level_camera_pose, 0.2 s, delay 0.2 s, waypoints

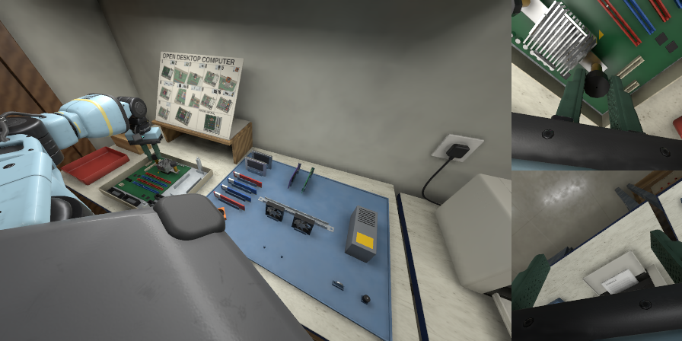R 402 109 -229, 0 100 0, -66 0 75, 110. L -432 434 586, 0 100 0, -99 0 -13, 25. Base. Head 49 41. Camera 509, 0 66 75, 100 0 0
R600527193500600500434500575110 L392609397500600500401500487025 B500500500 E500500

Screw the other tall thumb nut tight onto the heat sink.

R601527193500600500434500575110 L392608397500600501425499566000 E499500
